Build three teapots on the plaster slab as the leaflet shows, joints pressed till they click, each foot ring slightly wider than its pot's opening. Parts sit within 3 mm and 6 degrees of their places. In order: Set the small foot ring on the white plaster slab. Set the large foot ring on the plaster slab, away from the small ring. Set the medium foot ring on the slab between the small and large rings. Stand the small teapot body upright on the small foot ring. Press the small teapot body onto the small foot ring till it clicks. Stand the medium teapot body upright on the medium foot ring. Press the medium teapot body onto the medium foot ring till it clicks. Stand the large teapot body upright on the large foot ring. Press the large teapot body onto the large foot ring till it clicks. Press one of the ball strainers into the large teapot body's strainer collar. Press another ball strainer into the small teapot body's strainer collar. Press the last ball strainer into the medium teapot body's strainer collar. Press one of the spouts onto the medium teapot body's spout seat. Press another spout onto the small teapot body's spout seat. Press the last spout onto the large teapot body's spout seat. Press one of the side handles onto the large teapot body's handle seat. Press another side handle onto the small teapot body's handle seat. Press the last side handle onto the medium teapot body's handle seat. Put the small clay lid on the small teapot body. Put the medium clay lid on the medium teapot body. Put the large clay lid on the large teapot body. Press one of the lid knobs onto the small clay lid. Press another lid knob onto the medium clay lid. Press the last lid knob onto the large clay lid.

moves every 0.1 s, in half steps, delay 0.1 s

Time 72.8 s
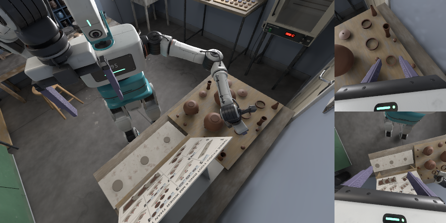C556 R443588317500600500593500536128e385550355 L586693344548587516531500405065e549628407

hold
L505518503
L509534504
L510540507
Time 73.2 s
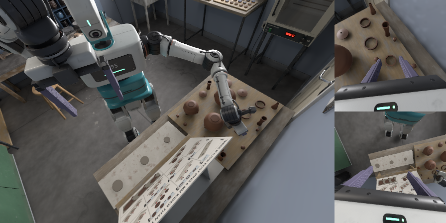C556 R443588317500600500593500536128e385549355 L587696344547587516532500405065e548629407

L509534504
L505524503
L504514500
L503510499
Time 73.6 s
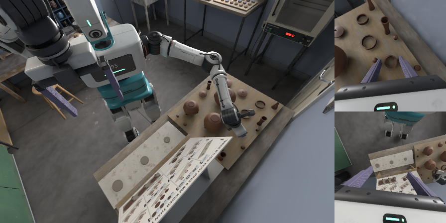C556 R443588317500600500593500536128e385549355 L589702345547587516532500405065e548632407

L500510500
L500508500
hold
L500506500500500500500
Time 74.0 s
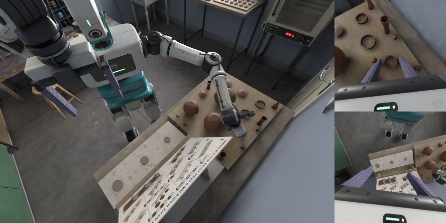C556 R443588317500600500593500536128e385549355 L589703344548587516532500405065e548632407

L500506500500500500460
L500506500500500500460
L500506500500500500460
L500506500500500500460
L500506500500500500490
L500506500499500502490
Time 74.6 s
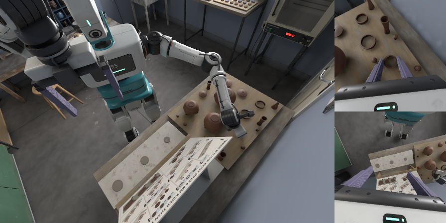C556 R443588317500600500593500536128e385549355 L589703344548586516532500405048e548633407

L500506500499500502490
L500506500500500500500
hold
hold
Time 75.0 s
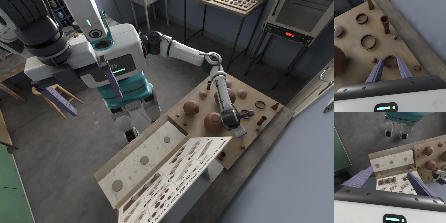C556 R443588317500600500593500536128e385550355 L589703344548586516532500405048e548633407

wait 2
L500496500e503492504
L500486500e504486500
L501474498
L498464499500502500500
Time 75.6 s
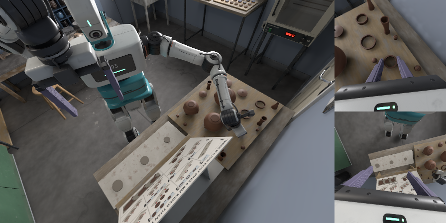C556 R443588317500600500593500536128e385550355 L589702344548586516532500405048e548631407

L490438498500508500500
L478412496500516500500
L459406494500524500500
L441416494502530501500
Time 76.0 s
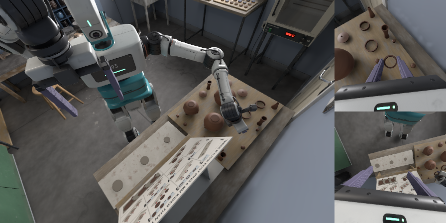C556 R443588317500600500593500536128e386550355 L586689344549586512525499403048e550626410

L426428492502530501500
L416440492502530501500
L408450490500530500500
L403460490502530501500
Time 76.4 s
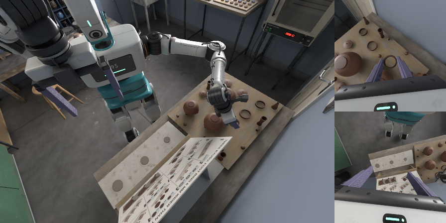C556 R443588317500600500593500536128e386550355 L571672342551586501503500400048e552621415

L399470488502530501500e498486486
L395478489502530501500e496484480
L393484488502530501500e493480472
Re497494501 L391488487499530502500e490470469
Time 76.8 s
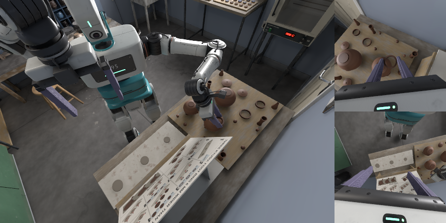C556 R443588317500600500593500536128e386550355 L549665340550586490480500402048e551619412

L391498489499530502500e487470465
L392504490502530501500e484466459
L394510490502532501500e479474455
L392516490501532503500e474482451
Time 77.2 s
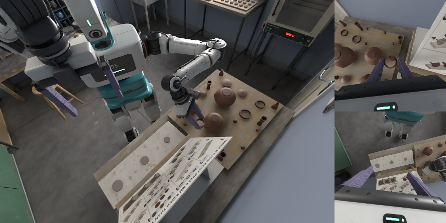C556 R443588317500600500593500536128e385550355 L526664337546586478458500409048e548612404

L394528490501530503500e470486446
L399536490499530502500e469496448
L405548491500530500500
L414560491500530500500
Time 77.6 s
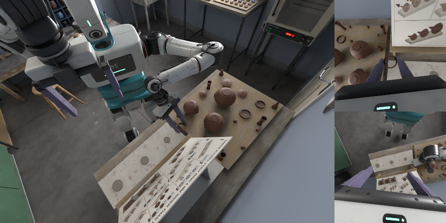C556 R443588317500600500593500536128e386550355 L503670335540586468438500422048e542609392

L426576492499532502500
L443584493499530502500
L466574497499524502500
L483556499500518500500
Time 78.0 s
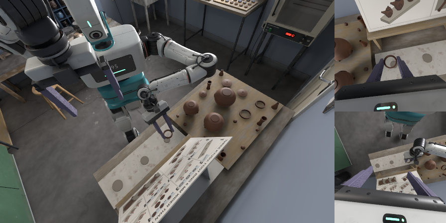C556 R443588317500600500593500536128e386550355 L488683333533586461423500436048e536617383

L496530500502510501500
L500510500
hold
hold
